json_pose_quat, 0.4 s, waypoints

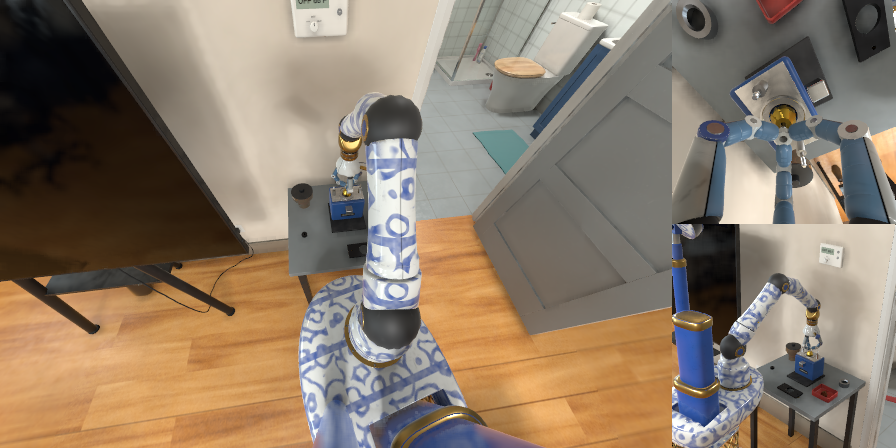R 564 -122 832, 0 0 -100, -30 95 0, 14, tips 0 -15 132, 13 7 131, -13 7 131. Base. Camera 7 127 1476, 53 -19 -83, -34 -94 0
{"arm": {"position": [0.564, -0.122, 0.832], "rotation": [0.001, 0.153, -0.988, -0.002], "gripper": 0.014, "thumb": [0.000, -0.015, 0.132], "index": [0.013, 0.007, 0.131], "middle": [-0.013, 0.007, 0.131]}, "base": [0.000, 0.000, 0.000]}

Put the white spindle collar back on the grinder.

{"arm": {"position": [0.564, -0.121, 0.817], "gripper": 0.000, "thumb": [0.000, -0.011, 0.130], "index": [0.009, 0.004, 0.129], "middle": [-0.007, 0.004, 0.128]}}
